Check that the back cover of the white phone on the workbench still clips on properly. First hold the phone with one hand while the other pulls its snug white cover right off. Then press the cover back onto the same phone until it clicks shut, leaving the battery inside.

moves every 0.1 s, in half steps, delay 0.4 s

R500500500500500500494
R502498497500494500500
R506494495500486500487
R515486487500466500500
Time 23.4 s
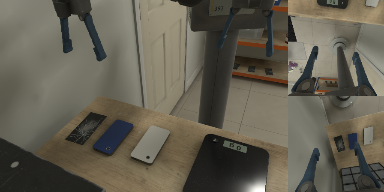C536 R447574407500600500586500449124e526533415 L566579409500600500414500551124e650517411

R525478477500446500494
R537474465500422500500
R547472455500404500493
R555478449500392500500
R558484444500386500494
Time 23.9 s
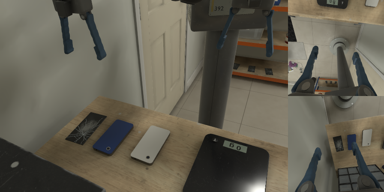C536 R448572405500600500593500462105e528530415 L566579409500600500414500551124e650517411

R561494444500384500500e549452522
R559504442500384500500e544458521
R549508452500406500500e535454524
R530506470500440500500e520442526
Re506428532
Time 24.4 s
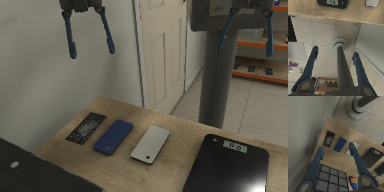C536 R459568396500600500595500532092e537520419 L566579409500600500414500551124e650517411

R505500496e495418536
Re488414539
R501500498e481414541
Re474416543
R502500497499496502493e469418547 L500500500500500500489
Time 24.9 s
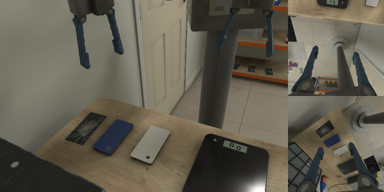C536 R465569390500600501574499567092e541508424 L566579409500600500414500551124e650517411

R518508483499468502500e470428545
R532516469499436502500e479448534
R532516469500436500500
R521510479
hold
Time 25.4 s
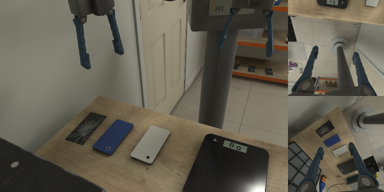C536 R465570389500600500571500570092e536492432 L566579409500600500414500551123e650517411

R504502498498494499500
hold
hold
hold
hold
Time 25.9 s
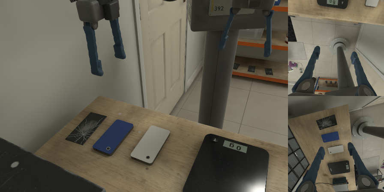C536 R469572385500600500549500587085e534488435 L566579409500600500414500551113e650517411

R500512500500500500495 L496508495500500500467
R500526500 L494516488
R500540500 L489526481
R500548500 L488532476
R499548502 L487534475
R499544502 L485534473
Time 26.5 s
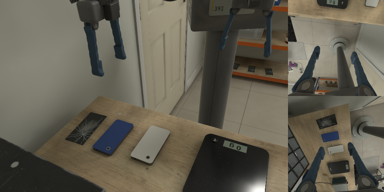C536 R470573386500600500549500587080e534489435 L566580408500600500414500551113e649518411

R500536500 L487530477
R500526500 L490524480
R500518500 L492518484
R500510500 L494512488
R500506500 L496508492
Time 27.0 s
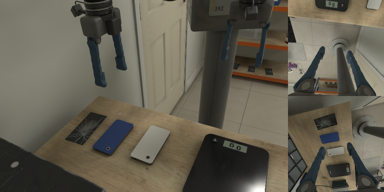C536 R469582386500600500549500587080e534492432 L563587404500600500414500551080e646521410

L498504496
hold
R500500500500498500485
hold
hold
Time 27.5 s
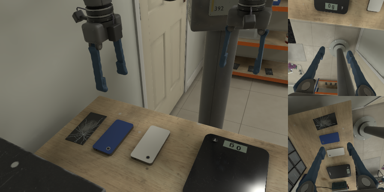C536 R469585386500600500549500587080e535494431 L562589401500600500414500551080e645523409

R500500500500500500500
hold
hold
hold
hold
hold
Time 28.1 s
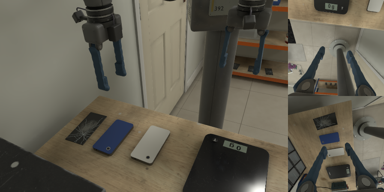C536 R469585386500600500548500588065e534494431 L562589401500600500414500551080e645523409

hold
R506502495500492500504 L492508491497498500500
R513506487500480500508e498494503 L480520480492496501500
R529512472500458500500e498494503 L456542459480492503500
R543520457500436500512e498496503 L432560438469490504500
R557532445500414500500e497500500 L404578421457488510500
R565544439500398500503e494506495 L381586411449488514500
R567556436500388500500e487512490 L359588414444490520500
R567564436498386499500e493524482 L343582422442494526500
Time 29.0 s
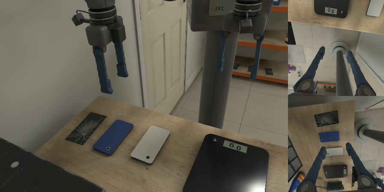C536 R473586382500600500531500595077e534493431 L557594396499600492412503548080e640525409

R564574440498384499500e504540475 L328572441440500532500
R557582448498386499500e513554470 L324560460442506536500
R546588457498392499500e517562468 L334542483450510535500
R536588467498404499500e509558472 L354528499460512532500e415544528
R524578478498426499500e507550475 L391514507471512525500e439526524
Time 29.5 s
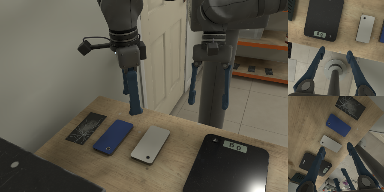C536 R486597370500600501460499592080e533497429 L530611380489590458409508540080e619537409

R515566487498448499500e507544480 L427508510481510518500
R508548493497470500500 L457502507
R502532497499484502500
R501518498 L490500503498502503500
R500510500500498500500
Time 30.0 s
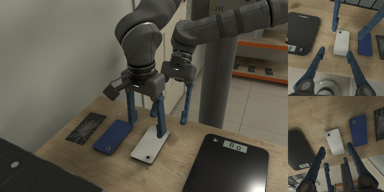C536 R493613364500600500415500552080e535508423 L504617379470573438410501544080e603546414

hold
R500504500
R500502500
hold
hold
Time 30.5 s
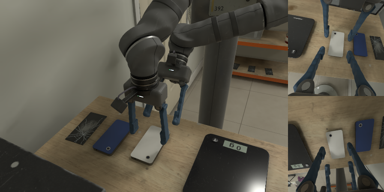C536 R493617363500600500411500546080e536511422 L501617379468571437411500546080e602547415

R500510500 L495506494
R500524500 L491514485
R498538499 L486522479
R498544499 L484526472
R497544500 L484528472
R500542500 L484528472
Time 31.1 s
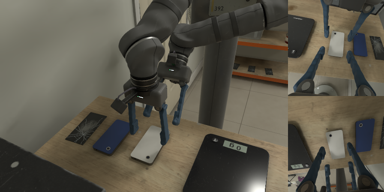C536 R493618363500600500411500546080e536512421 L501617379468571437411500546080e602548415

R500532500 L485526476
R500526500 L490522480
R500516500 L494518485
R500510500 L495514491
R500506500
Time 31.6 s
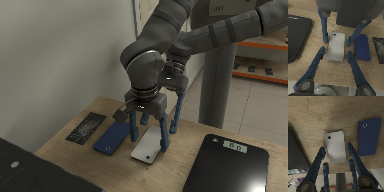C536 R493626363500600500411500546080e535516419 L498623374468571437411500546080e599553417

L498504496
hold
R500506500500500500490
R500506500500500500490
R500506500500500500490
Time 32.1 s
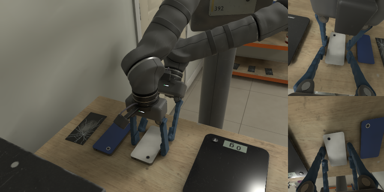C536 R493629363500600500411500546080e534518419 L497626371468571437411500546080e597555417

hold
R499506502500500500493
hold
hold
R499506502500500500492
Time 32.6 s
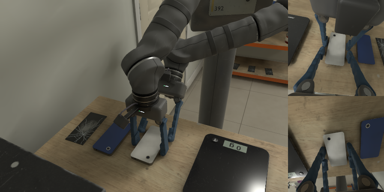C536 R493629363500600500411500546071e534518419 L497626371468571437411500546080e597555417

hold
hold
hold
hold
R500506500500500500507
hold
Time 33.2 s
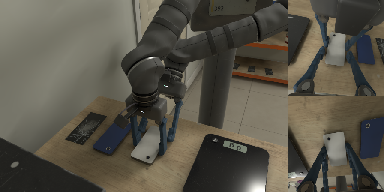C536 R493629363500600500411500546067e534517419 L497626371468571437411500546080e597555417

hold
hold
hold
hold
L498500499500500500493
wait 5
L500500500500500500492
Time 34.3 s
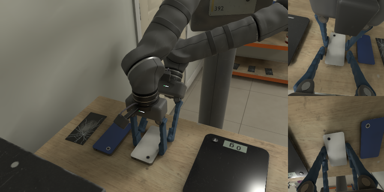C536 R493629363500600500411500546067e534518419 L496626371468571437411500546073e597555418

hold
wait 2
R500506500500500500490 L500500500500500500490
L500500500500500500490
L500500500500500500490
hold
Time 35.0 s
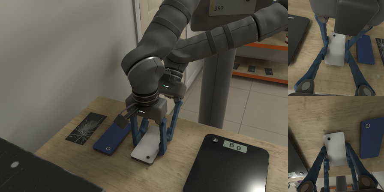C536 R493629363500600500411500546067e535518419 L496626371467571437411500546067e597555418

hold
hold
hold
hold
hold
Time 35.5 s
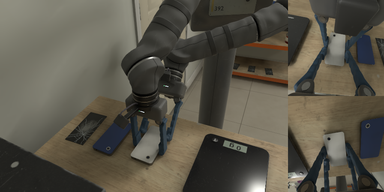C536 R493629363500600500411500546067e535518419 L496626371467571437411500546066e597555417

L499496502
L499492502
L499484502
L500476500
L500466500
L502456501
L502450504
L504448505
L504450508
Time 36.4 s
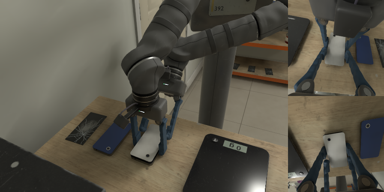C536 R493629363500600500411500546067e534518419 L496623371468571437411500546066e598553417

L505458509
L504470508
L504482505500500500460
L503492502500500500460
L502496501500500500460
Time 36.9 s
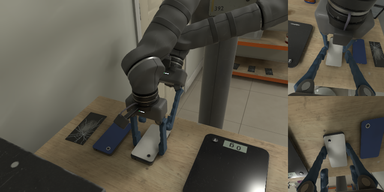C536 R493629363500600500411500546067e534518419 L497613372467571437411500546065e599545416

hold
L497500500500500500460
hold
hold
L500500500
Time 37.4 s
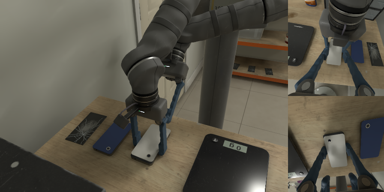C536 R493629363500600500411500546067e534518419 L498610373467571437411500546028e600544416

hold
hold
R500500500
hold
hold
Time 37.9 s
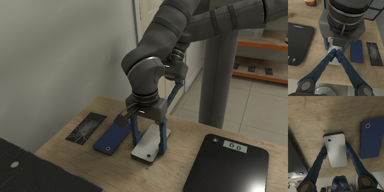C536 R493629363500600500411500546067e535518419 L498610373467571437411500546000e600544416

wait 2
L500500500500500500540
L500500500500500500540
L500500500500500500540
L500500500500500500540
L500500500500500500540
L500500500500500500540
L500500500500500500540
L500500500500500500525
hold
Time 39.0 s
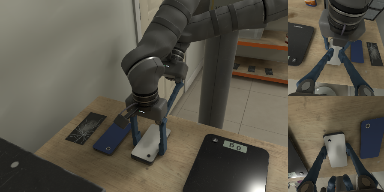C536 R493629363500600500411500546067e535517419 L498610373467571437411500546040e600543416

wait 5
L500502500
L498508499
L498518499
L497532498
L498544496
L499552494
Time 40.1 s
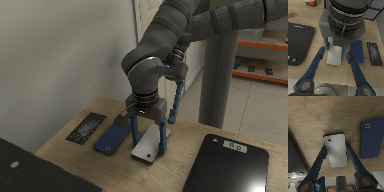C536 R493629363500600500411500546067e535517419 L498610373467571437411500546081e600544416

L499554494
L500552497
L500546497
L500536500
L499526502
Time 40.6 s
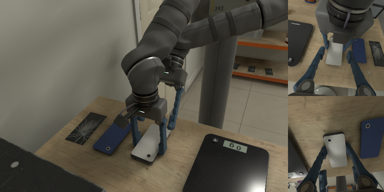C536 R493629363500600500411500546067e535517419 L497617372467571437411500546081e598549416

hold
L500508500
hold
hold
hold
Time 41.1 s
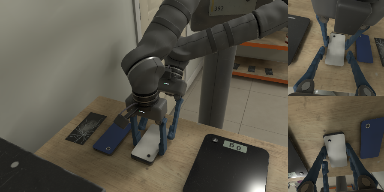C536 R493629363500600500411500546067e535517419 L497625372467571437411500546081e598553417

L500500500500500500492
hold
L502500501
hold
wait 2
L500500500500500500492
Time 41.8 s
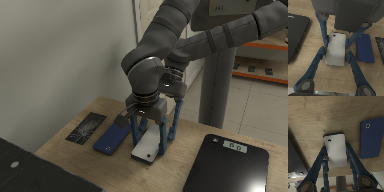C536 R493629363500600500411500546067e535517419 L497626372467571437411500546080e597553417

hold
L500498500500500500490
L500498500500500500490
L500498500500500500490
hold
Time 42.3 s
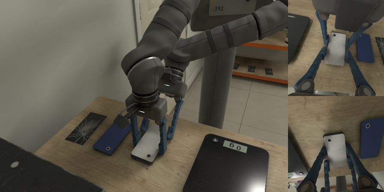C536 R493629363500600500411500546067e535517419 L497626372467571437411500546067e598553417

hold
L500496500
L500494500
L500488500
L500480500
L500468500
L502460501
L502454504e506474495
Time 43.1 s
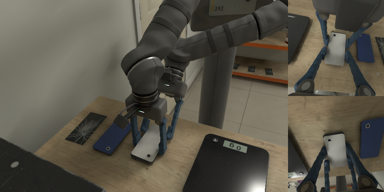C536 R493628363500600500411500546067e534517419 L497626372468571437411500546066e598553417

L502448507
L504448508
L505452509
L505464509
L504474508
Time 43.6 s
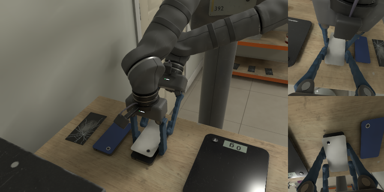C536 R493629363500600500411500546067e535517419 L497619373467571437411500546066e599548416

hold
hold
hold
hold
R500500500500500500512 L498508496
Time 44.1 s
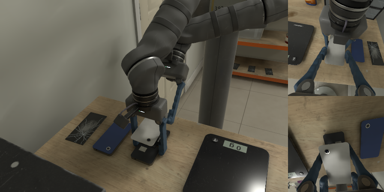C536 R493629363500600500411500546067e535517419 L498611374467571437411500546066e600543416

L498518493
L496534489
L494546485497500500500
L494552485
L494554485
R500496500 L496548489
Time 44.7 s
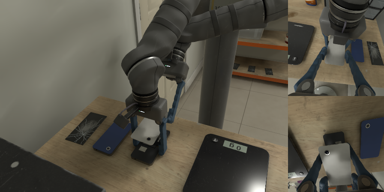C536 R493628363500600500411500546069e535517419 L498612374467571437411500546066e600544416

R500490500 L498540493
R500484500 L497530498
R500482500 L498522499
R500482500 L500514500
R500482500 L500510500
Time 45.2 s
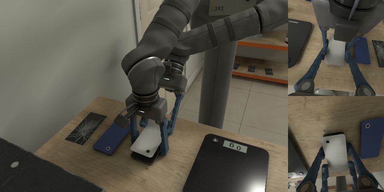C536 R493628363500600500411500546079e535517419 L497622371467570436411500546066e598551417

hold
hold
L500502500500498500500
R500498500500500500465 L500502500500498500511
hold
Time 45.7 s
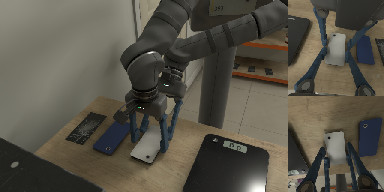C536 R493625363500600499411500546079e535515420 L497625371467570436411500546066e597553417

R500500500
hold
hold
hold
hold
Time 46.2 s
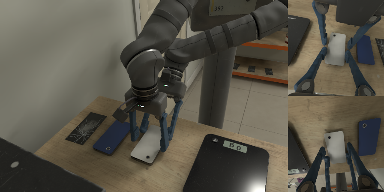C536 R493624363500600500411500546072e535515420 L497625371468570436411500545074e597553418

L504494505
L507488510e512494494
L513476523
L516466532
L518460536
L516462532
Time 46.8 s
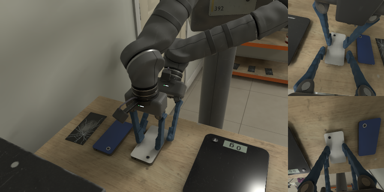C536 R493624363500600500411500546044e535515420 L497625372468570436411500545077e597553417

L513476523
L506486512
hold
hold
hold
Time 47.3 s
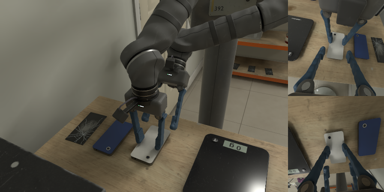C536 R493624363500600500411500546044e535515420 L500618377468570436411500545077e601547415

hold
R500502500
R500506500
R500512500
R500514500
R500516500
R500516500
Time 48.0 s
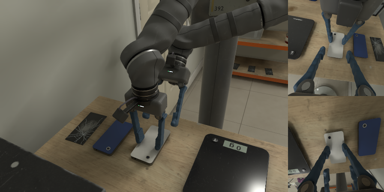C536 R493624363500600500411500546044e535515420 L500618378468570436411500545077e601546415

R500520500
R500526500
R500530500
R500534500
R500538500
